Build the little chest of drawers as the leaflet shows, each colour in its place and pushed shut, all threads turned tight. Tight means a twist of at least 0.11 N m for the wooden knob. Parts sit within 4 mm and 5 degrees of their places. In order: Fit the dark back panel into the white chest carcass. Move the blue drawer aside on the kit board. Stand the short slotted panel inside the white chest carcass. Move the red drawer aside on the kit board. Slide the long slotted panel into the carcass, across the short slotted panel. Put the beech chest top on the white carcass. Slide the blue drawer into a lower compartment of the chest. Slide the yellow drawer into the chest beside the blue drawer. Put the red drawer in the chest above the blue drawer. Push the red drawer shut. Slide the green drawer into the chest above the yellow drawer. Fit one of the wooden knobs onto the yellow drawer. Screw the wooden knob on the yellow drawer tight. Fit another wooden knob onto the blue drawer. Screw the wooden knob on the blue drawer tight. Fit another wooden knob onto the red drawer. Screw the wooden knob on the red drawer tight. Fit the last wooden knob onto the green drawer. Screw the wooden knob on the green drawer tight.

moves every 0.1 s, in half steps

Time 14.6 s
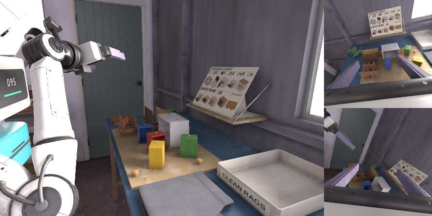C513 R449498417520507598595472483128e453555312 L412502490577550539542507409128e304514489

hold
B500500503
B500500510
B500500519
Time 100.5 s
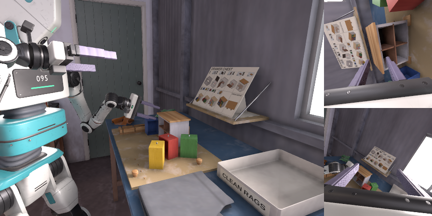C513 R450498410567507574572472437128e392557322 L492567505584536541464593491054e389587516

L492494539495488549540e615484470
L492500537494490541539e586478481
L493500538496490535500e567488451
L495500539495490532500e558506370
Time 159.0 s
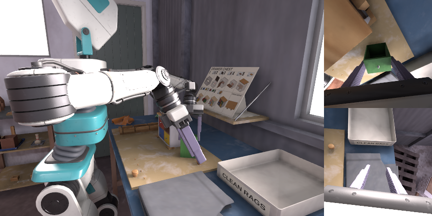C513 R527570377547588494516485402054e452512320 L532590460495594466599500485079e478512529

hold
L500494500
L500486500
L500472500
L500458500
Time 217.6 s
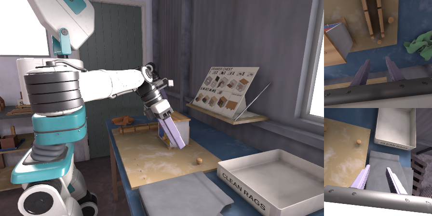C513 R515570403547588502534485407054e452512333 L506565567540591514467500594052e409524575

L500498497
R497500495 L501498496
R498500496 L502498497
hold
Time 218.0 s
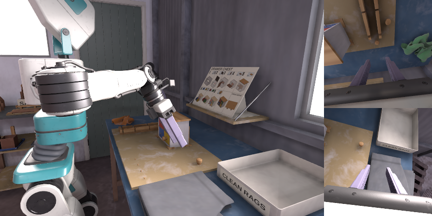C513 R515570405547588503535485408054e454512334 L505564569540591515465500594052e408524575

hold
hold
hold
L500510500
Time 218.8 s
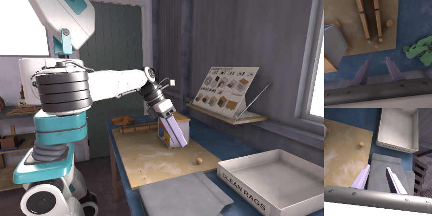C513 R515570405547588503536485408054e454512334 L506574569539591515465500594052e407529575

L506574502
L506576502
L506576502
L506574502
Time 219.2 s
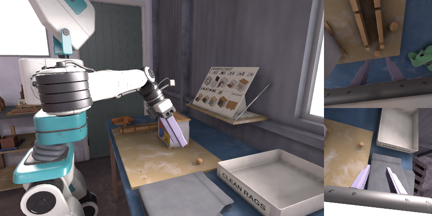C513 R515570405547588503536485408054e454512334 L507590570539591515465500594052e406536573

L508570503e502522491
L509562505e505516491
L512550504
L510532503
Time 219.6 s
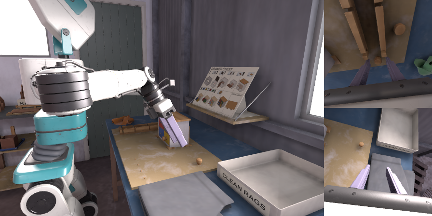C513 R515570405547588503536485408054e454512334 L509604571539591515465500594052e408540571

L509516502500500500468
L503506502
hold
L500502500
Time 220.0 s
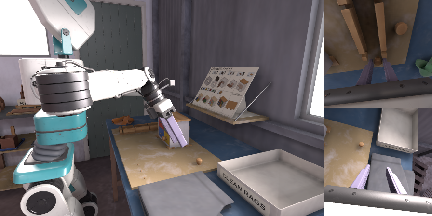C513 R515570405547588503536485408054e454512334 L510607571539591515465500594025e409541570

hold
hold
L501494498
L501486498
L500466497501504498500
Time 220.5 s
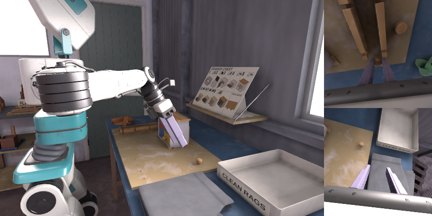C513 R516570405547588503536485408054e454512334 L510605571539591515465500594025e409541570

L498448496505512497500
L497428490512524494500
L496414482516534492500
L496402476522544492500
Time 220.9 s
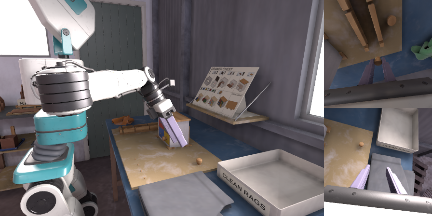C513 R516570405547588503536485408054e454512334 L510590569546587515481493598025e405536574

L492400471526550490500
L487410465530552488500e466464527
L481422457531550486500
L472444442533548487500
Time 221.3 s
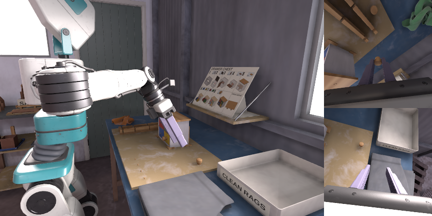C513 R515570405547588503536485408054e454512334 L507572562558581514514474596025e398529579

L463466430533548487500
L456484420535548487500
L450494415538546487500
L448496411540542485500
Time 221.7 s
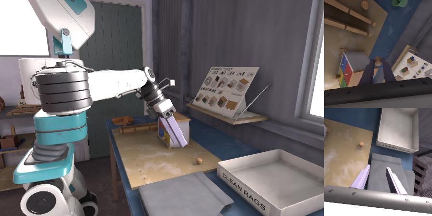C513 R515570405547588503536485408054e454512334 L497565543571569511544444570025e391528582

L448496411540542485500
L448496411542540485500
L451500413545538485500e515510494
L462512422545536485500e524514489
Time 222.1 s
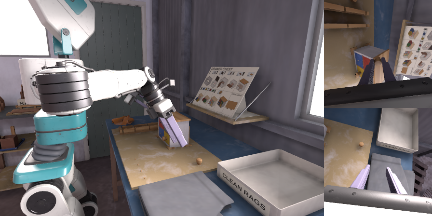C513 R515570405547588503536485408054e454512334 L486564524582557509552421532025e391531582

L474528436545534485500
L490552454548532484500
L506572469549530483500
L517586478550530481500
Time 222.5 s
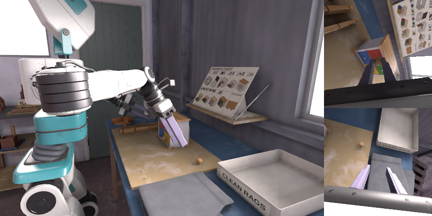C513 R515570405547588503536485408054e454512334 L483575513590544506544411488025e395539578

L524592483550528481500
L525588487548524481500e516536477
L525578491542518485500
L524558496531514489500
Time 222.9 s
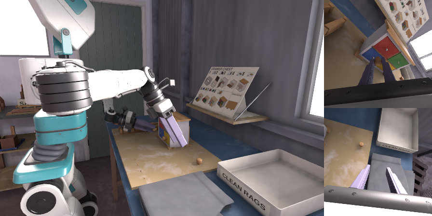C513 R515570405547588503536485408054e454512334 L488593510595531503528416453025e398548573

L521540499519508495500
L518520504510504497500
L512508504
hold
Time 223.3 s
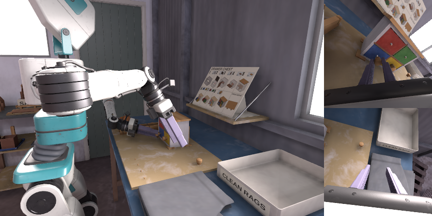C513 R515570405547588503536485408054e454512334 L492600510596527501522422441025e399550571

hold
hold
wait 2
L503500500
L506500502
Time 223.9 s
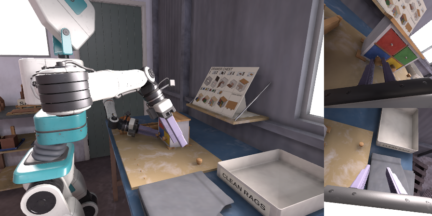C513 R515570405547588503536485408054e454512334 L493600510596527501522422441025e399550571

L510500503
L510500503
L510500503
L509500505
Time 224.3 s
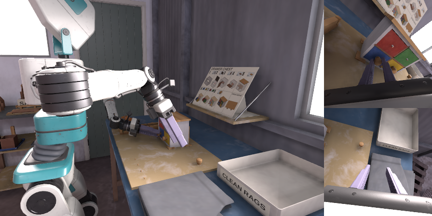C513 R515570405547588503536485408054e454512334 L495600511596527501522422441025e400550571

L508500503
L508500503500498500500
L500500500500500500500
L500500500500500500500
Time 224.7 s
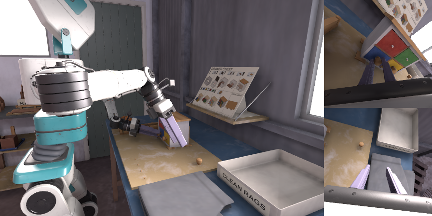C513 R515570405547588503536485408054e454512334 L495600511596527501522422441025e400550571

hold
hold
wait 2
L502500501543498516500
L502502504588498531500e580466466
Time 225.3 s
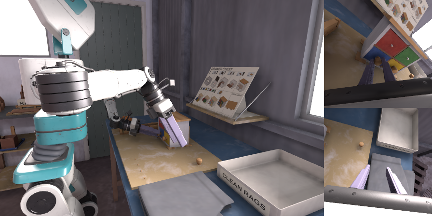C513 R515570405547588503536485408054e454512334 L495600511595531506527432432025e403548570

L502502504604500539500
L502502504609502540500
L502502504609502540500e598474404
L502500504609500540500
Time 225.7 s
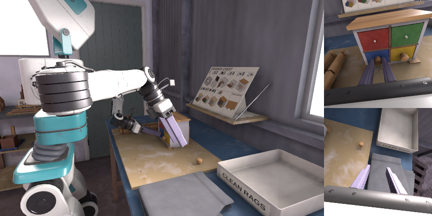C513 R515570405547588503536485408054e454512334 L494601512585542532536500407025e425542554

L502500504610500541500
L500500503603502540500
L502498501567502527500
L503498500529500512510
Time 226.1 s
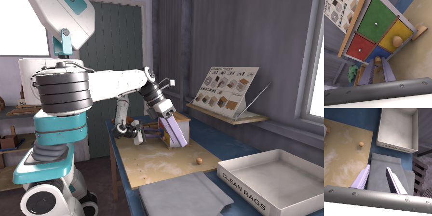C513 R515570405547588503536485408054e454512334 L494600512573528562525573437025e436541532

L502500501508500503508
L502502501498502499500
L502500501496502499500
L500500500491500498500
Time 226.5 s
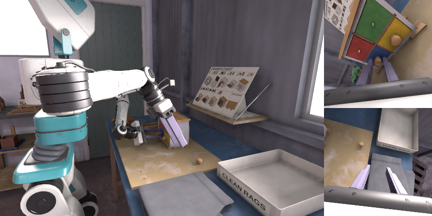C513 R515570405547588503536485408054e454512334 L495600512573526563523578441033e436541532

L498502499457500484500
L500504497413500468500
L501502498394500460500
L501500498392500459500
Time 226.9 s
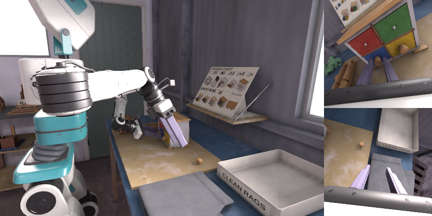C513 R515570405547588504536485408054e454512334 L495601512580541544534530411033e428541549

L501500496392500459500e413514602
L501500496392500459500
L501500498394500460500
L501500498398502461488e406538548
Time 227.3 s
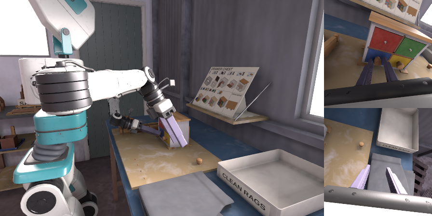C513 R515570405547588504536485408054e454512334 L495600511591538515533455417033e407547568

L498500499433502475500
L498500499475502490500
hold
hold
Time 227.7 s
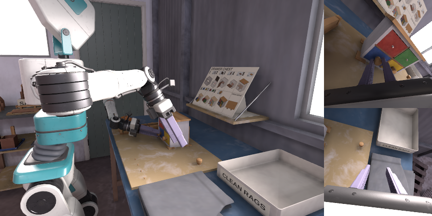C513 R515570405547588504536485408054e454512334 L495600511597526501522421442025e399550571

hold
L500502500503498502500
L502502501536498513495
L502502501577500528500e569468473
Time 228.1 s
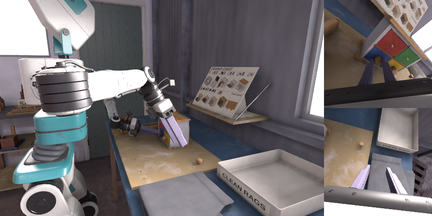C513 R515570405547588503536485408054e454512334 L495600511596528503523424439024e402549570

L502502501600500538500
L503502502608500541500
L502502504610500541500e601472407
L502502504610502541500
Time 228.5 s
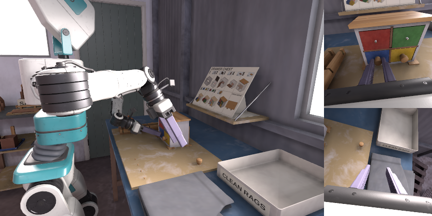C513 R515570405547588503536485408054e454512334 L495601512584542535536506407024e423542555

L502502504610502541500
L500500503608500541500
L502500501578500530500
L502500501535502514510
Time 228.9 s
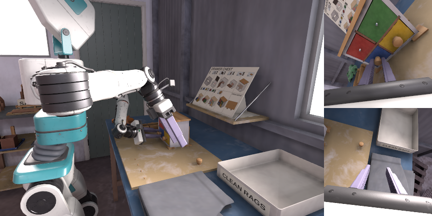C513 R516570405547588503536485408054e454512334 L494600512573527563524576439024e436541532

L502500501506502505508
hold
L503500500496500499500
L501500498494500498500
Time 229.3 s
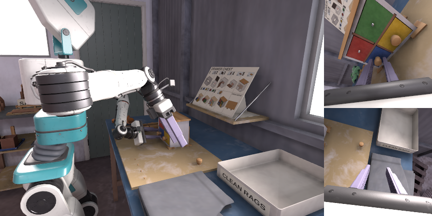C513 R515570405547588503536485408054e454512334 L495600512573527563522578441032e436541532

L498502499464502487500
L498504499421502471500
L500502500397500460500
L502500497392500459500
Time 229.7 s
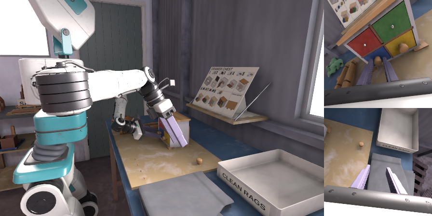C513 R516570405547588504536485408054e454512334 L495601512578538550532544416032e429541548

L502500497391500460500e417510603
L502500497392500459500
L501500496394500460500
L500498497396500461488e401540552
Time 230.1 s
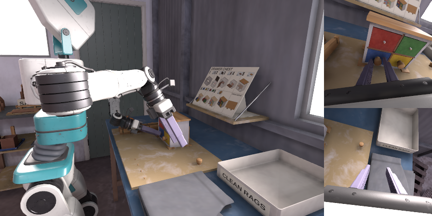C513 R515570405547588504536485408054e454512334 L495600511592537513531449420032e408546567

L498500499425502472500
L498502499467502487500
hold
hold
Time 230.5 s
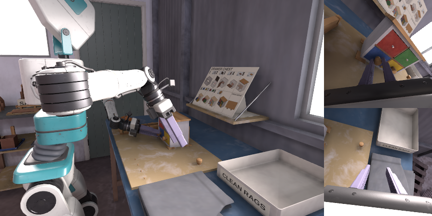C513 R515570405547588503536485408054e454512334 L495600511597526501522421442025e399550571

hold
L500500500502500501496
L502502501528500509500
L502502501570500524500e564470477
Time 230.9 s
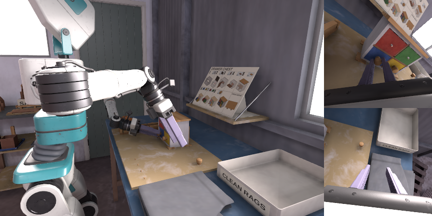C513 R515570405547588503536485408054e454512334 L495600511596529503524427436024e401549570

L503502502597500535500
L502502504606500540500e603464431
L502502504609500540500
L502502504610500541500
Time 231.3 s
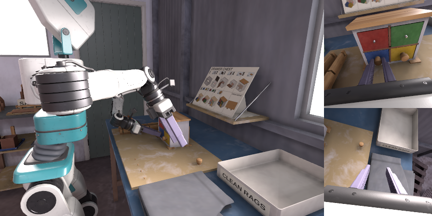C513 R515570405547588503536485408054e454512334 L495601512584542533536501407024e422542557

L502500504610500541500
L502500504610502541500
L502498501584502533500
L503498500542500518500
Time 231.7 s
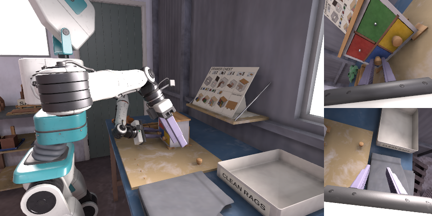C513 R515570405547588503536485408054e454512334 L494600512573527563523576440024e435541533

L503500500512500504510
L502500501500502500508
L502500501496502499500
hold
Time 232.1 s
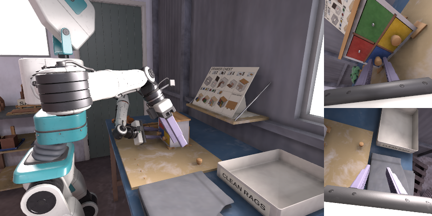C513 R515570405547588503536485408054e454512334 L495600512573527563522577441034e436541532

L501502498473500489500
L500504497430500473500e475494574
L498504499399500464500
L501500498391500460500
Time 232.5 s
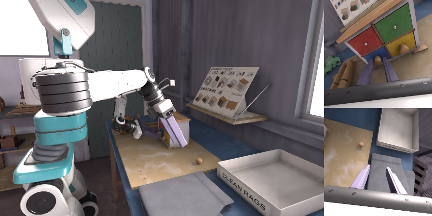C513 R516570405547588504536485408054e454512334 L495601512580541543534527410032e430541546

L502498497392500459500
L501500496392500459500
L500500497392500459500e400528576
L501498498395500459500
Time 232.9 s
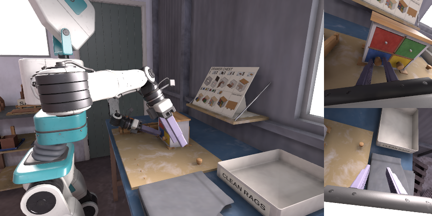C513 R515570405547588504536485408054e454512334 L495600511593535510530443423032e409546567

L500500497418502469488
L498502499458502485500
hold
hold
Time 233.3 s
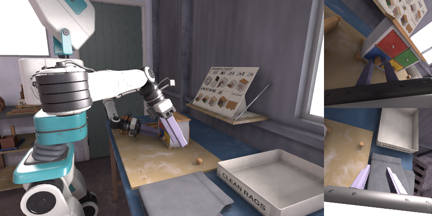C513 R515570405547588503536485408054e454512334 L495600511597526501522421442027e399551571

hold
L500500500
hold
L500500500500500500495
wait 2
L502500501543500516500e541478486
L502502501588498533500
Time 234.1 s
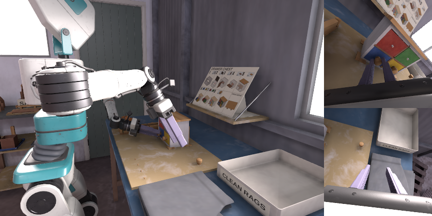C513 R515570405547588503536485408054e454512334 L495600511595530505526431433024e402549570

L502502501606500540500e603460443
L502502504609502540500
L502502504610502541500
L502500504610500541500
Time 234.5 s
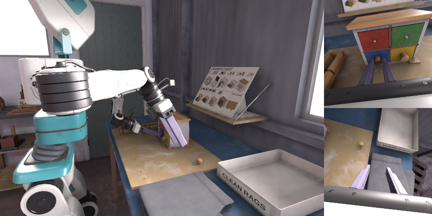C513 R515570405547588503536485408054e454512334 L495601512583542537536511407024e424542554

L502500504609500540500
L500500503604502539500
L502498501570502527500e532494423
L503498500529500512510
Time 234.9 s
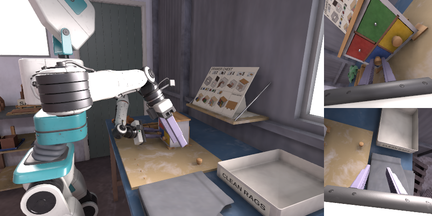C513 R515570405547588503536485408054e454512334 L495600512573527563524576440024e436541532

L502500501505500504509
L502500501497502500500
L501500498494502498500
L501500498491500495500
